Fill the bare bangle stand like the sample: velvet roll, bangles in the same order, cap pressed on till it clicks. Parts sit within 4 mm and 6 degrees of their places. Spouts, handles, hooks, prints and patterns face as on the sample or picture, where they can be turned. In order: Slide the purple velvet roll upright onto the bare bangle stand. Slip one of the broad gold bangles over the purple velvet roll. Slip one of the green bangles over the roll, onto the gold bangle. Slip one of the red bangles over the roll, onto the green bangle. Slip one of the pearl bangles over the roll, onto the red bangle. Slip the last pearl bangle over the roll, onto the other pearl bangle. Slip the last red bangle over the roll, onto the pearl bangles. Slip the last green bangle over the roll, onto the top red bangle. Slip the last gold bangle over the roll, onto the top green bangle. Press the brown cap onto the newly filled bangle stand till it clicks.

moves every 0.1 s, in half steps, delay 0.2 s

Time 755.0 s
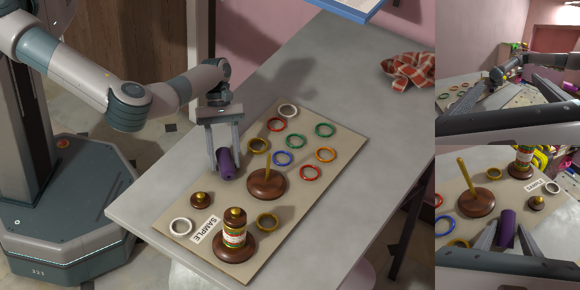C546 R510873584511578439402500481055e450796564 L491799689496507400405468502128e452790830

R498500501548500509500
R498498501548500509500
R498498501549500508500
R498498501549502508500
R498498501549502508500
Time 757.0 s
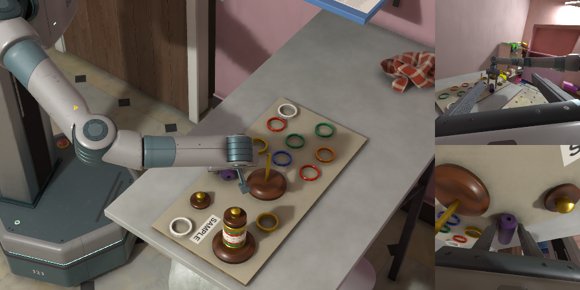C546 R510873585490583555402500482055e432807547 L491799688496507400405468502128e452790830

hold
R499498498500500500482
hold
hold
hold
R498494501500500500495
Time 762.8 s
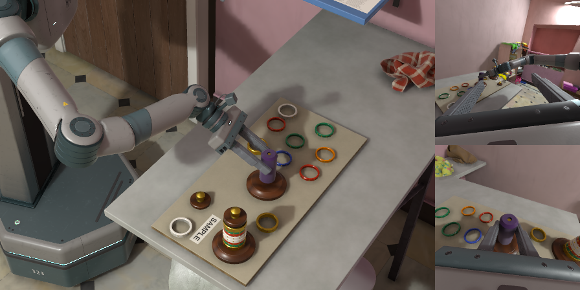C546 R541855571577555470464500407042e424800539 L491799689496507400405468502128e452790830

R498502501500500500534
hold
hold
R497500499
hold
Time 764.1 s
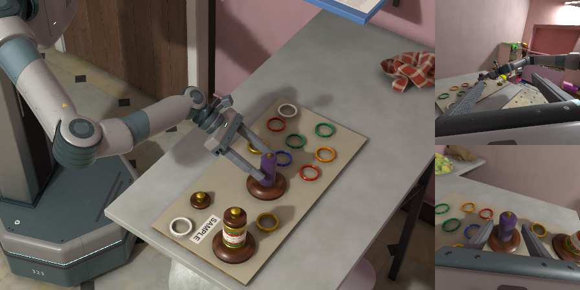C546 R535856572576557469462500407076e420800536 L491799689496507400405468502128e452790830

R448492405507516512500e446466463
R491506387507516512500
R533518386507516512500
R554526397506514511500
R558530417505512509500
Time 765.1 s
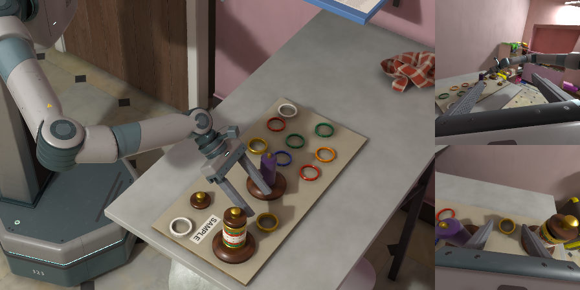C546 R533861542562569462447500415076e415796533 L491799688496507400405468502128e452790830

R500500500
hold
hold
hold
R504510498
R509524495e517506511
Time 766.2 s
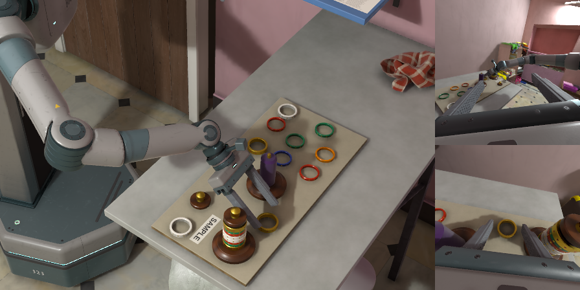C546 R537870539561569461446500416076e419800536 L491799689496507400405468502128e452790830

R504514495
R501506497
hold
hold
R497498499500500500476
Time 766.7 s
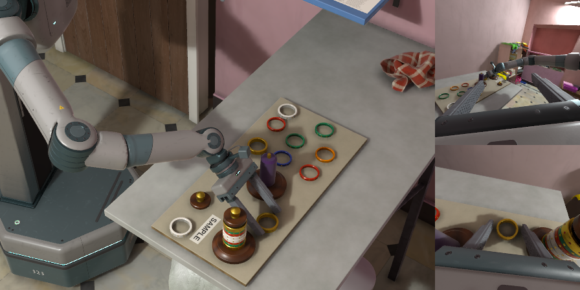C546 R539873538561569461446500416076e420802537 L491799689496507400405468502128e452790830

hold
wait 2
R498496501
R498484501
R499468503500498500500
R498436510500492500500
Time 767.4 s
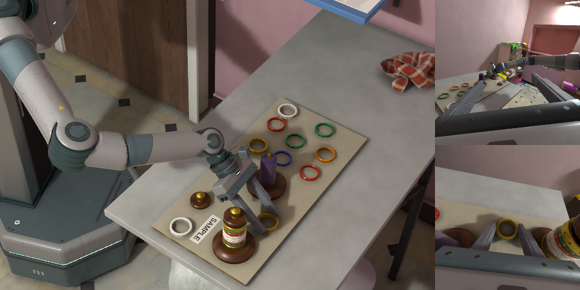C546 R539873538561569461446500416057e420801537 L491799689496507400405468502128e452790830

R500410521500484500500e488450481
R500388538500474500500
R499384555500466500500
R500390572500460500500
R501400588500456500500
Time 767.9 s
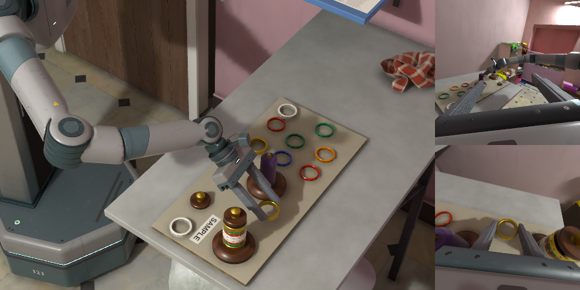C546 R539858542565569467455500411057e417792533 L491799688496507400405468502128e452790830

R501418601500458500500e500456496
R501436610500460500500e511464503
R499464606500470500500e519482510
R498486591500480500500e526496516
R498506564
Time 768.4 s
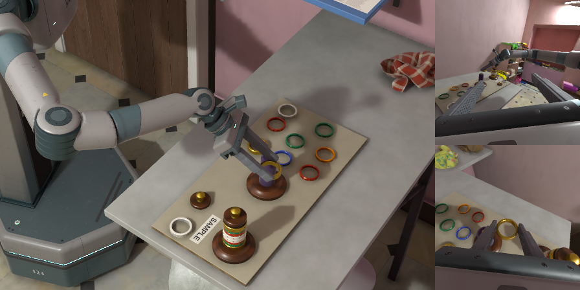C546 R540840561572569487482499402057e416784532 L491799688496507400405468502128e452790830

R499514537
R498512517
hold
hold
hold
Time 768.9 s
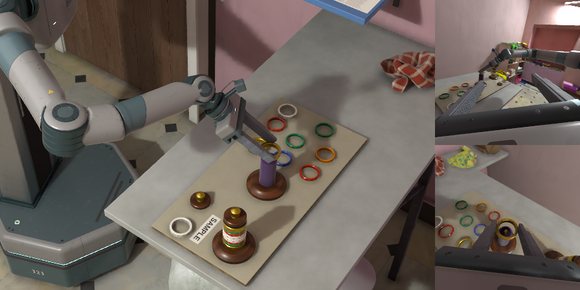C546 R540841572572569491489499401057e419785533 L491799689496507400405468502128e452790830

hold
R497506499502500499500
R497518499
R496536497
R497552499
R497568499
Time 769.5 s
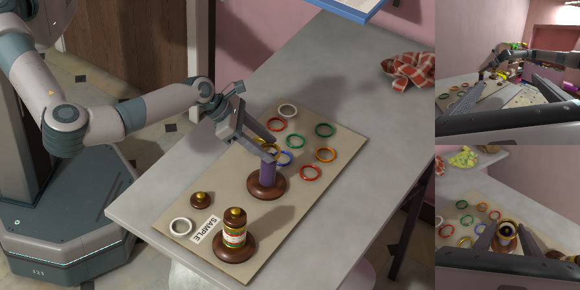C546 R540843572572569492489500401057e419786533 L491799689496507400405468502128e452790830

R498580501e507538510
R497582499
R497576499
R497562499
R496550502
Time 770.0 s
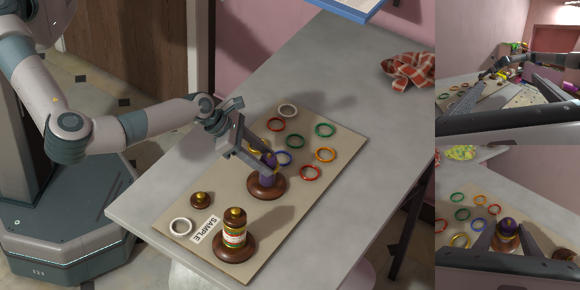C546 R540858572572568492488500401057e420795535 L491799689496507400405468502128e452790830

R498534501
R498522501
hold
R497504499500500500520
R497500499
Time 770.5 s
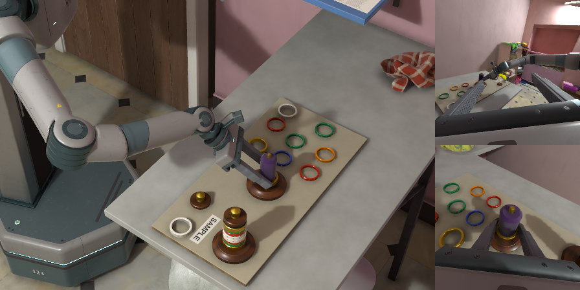C546 R540867572572568492489500401057e420799536 L491799689496507400405468502128e452790830

hold
hold
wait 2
R486494503
R471488509500498500500
R447476528500496500500e478490484
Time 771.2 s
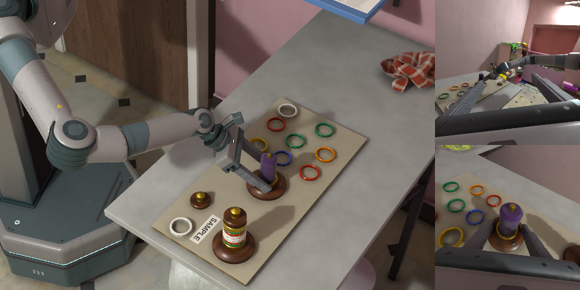C546 R540868572572568492489500401077e420800536 L491799689496507400405468502128e452790830

R432466551500494500500e475486482
R437458578500492500500e492490493
R456458602500490500500e519492510
R492460615500490500500e550494530
R528466618500490500500e575494549
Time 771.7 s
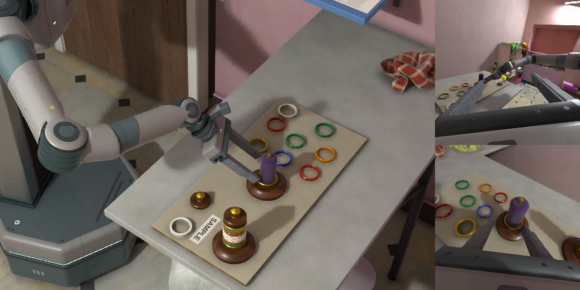C546 R531863579573568494491500400077e415798533 L491799688496507400405468502128e452790830

R560476611500490500500e590496564
R582484600500488500500e592498572
R596496583500488500500e586502574
R600504570500490500500e581504577
R590514552502492499500e568508570
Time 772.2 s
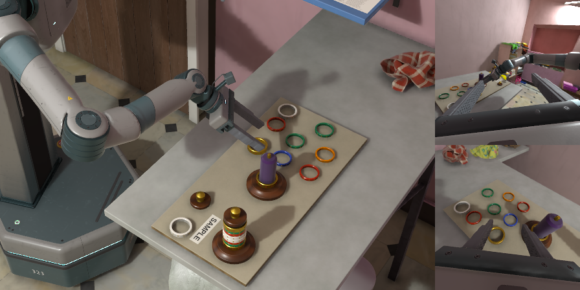C546 R539857604573569500500500400077e433797545 L491799689496507400405468502128e452790830

R576522537
R551524523
R531522511499498498500
R513514502
hold
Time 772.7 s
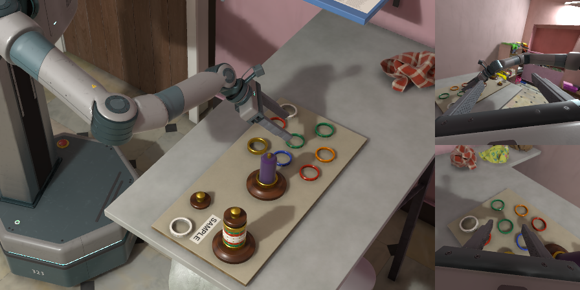C546 R555861613573569503504500400077e443798555 L491799689496507400405468502128e452790830

hold
hold
R504510500
R511524499
R516536501
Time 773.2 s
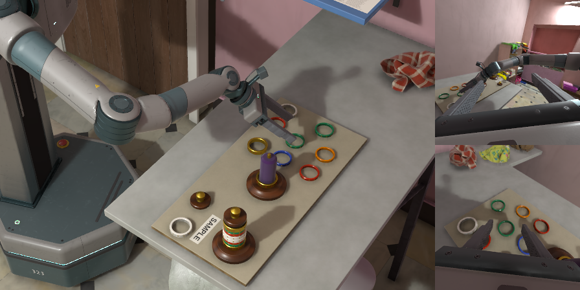C546 R557863614573568503505500400077e444800557 L491799689496507400405468502128e452790830

R519542501
R519538501
R515532499
R511524499
R506516499
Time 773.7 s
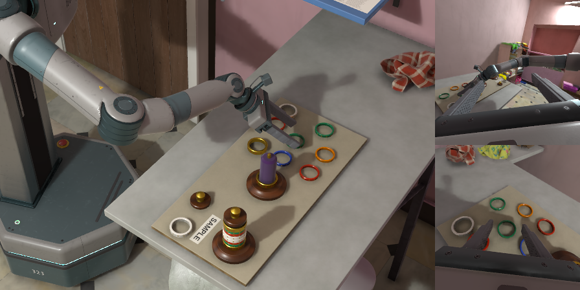C546 R561870614573568503505500400077e446805561 L491799689496507400405468502128e452790830

R504506498
hold
hold
R497498499502500499473
hold
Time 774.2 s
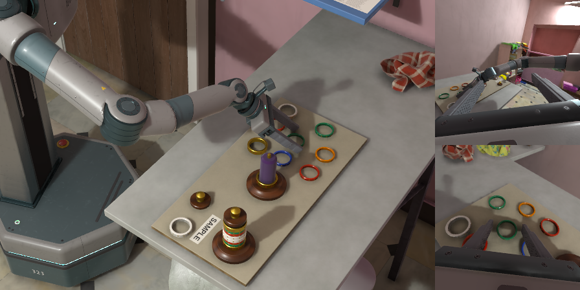C546 R562873614573568503505500400077e446806563 L491799689496507400405468502128e452790830

hold
hold
hold
hold
R497496499
R496486497e504486500
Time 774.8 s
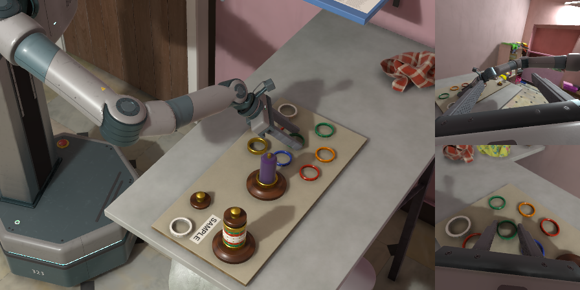C546 R562873614573568504505500400054e446806562 L491799689496507400405468502128e452790830

R495470494
R490442481
R482418466500502500500
R471404450
R463402434500504500500e465436442
R456408421500504500500
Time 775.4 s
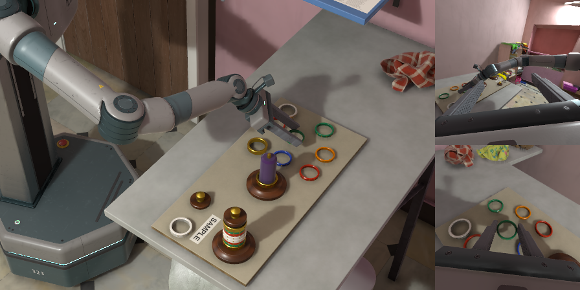C546 R561864611573568503504500400054e444799557 L491799689496507400405468502128e452790830

R454414411500506500500
R450424404500506500500
R447432399500506500500
R443446396501506502500e429462438
R444456398e426468441
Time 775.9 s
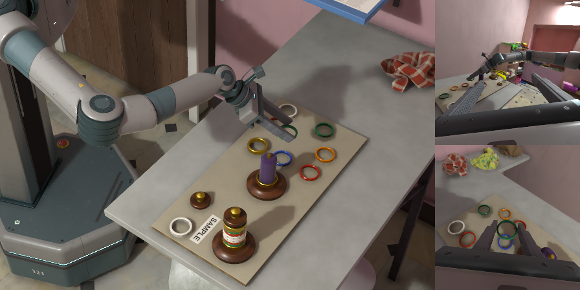C546 R552846594574568500500500400054e432788543 L491799689496507400405468502128e452790830

R450474409500504500500e434478451
R458490425
R472504447
R483512468
R491512487
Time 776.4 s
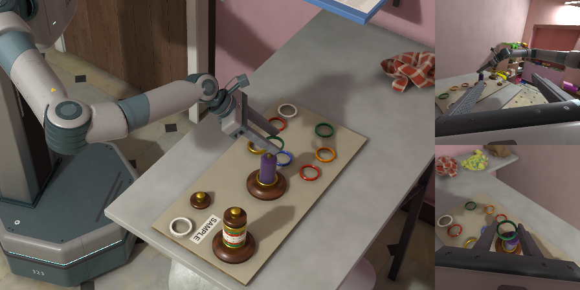C546 R542839576573568499498500400054e420784534 L491799689496507400405468502128e452790830

hold
hold
hold
R498506501
R496516502
R496532502501500502500
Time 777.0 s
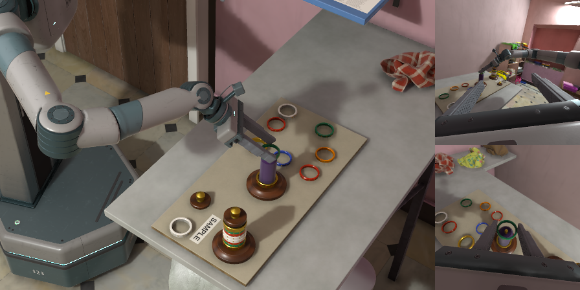C546 R540841572573568498497500400054e417785532 L491799689496507400405468502128e452790830

R497544499
R497560499
R497570499e506536508
R498572501e507538510
R498566501e507534510
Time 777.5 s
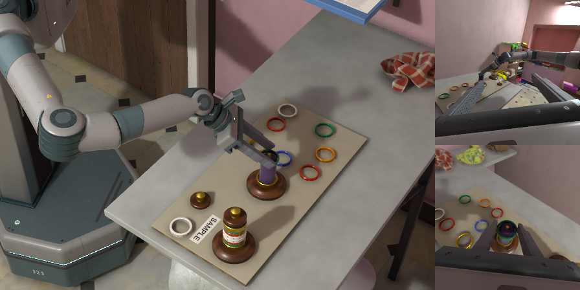C546 R540850572573569499497501400054e417790533 L491799689496507400405468502128e452790830

R498556501e507530510
R497544499
R498530501
R497518499
R497510499
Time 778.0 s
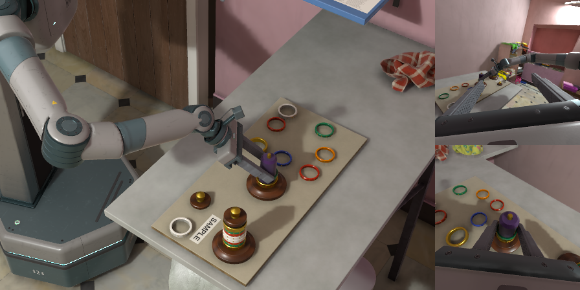C546 R540862572573569499497501400054e418795534 L491799689496507400405468502128e452790830

R497504499500500500520
hold
hold
hold
hold
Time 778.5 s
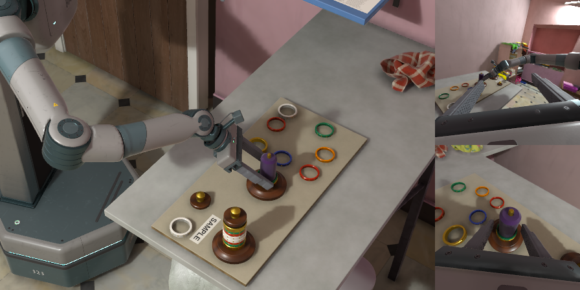C546 R540865572573569499498501400074e418797534 L491799689496507400405468502128e452790830

hold
R498484501500502500500
R498466501500506500500
R500434500500514500500
R500408500500522500500e519464506
R504386503499532498500e532450513
R513376507499538498500
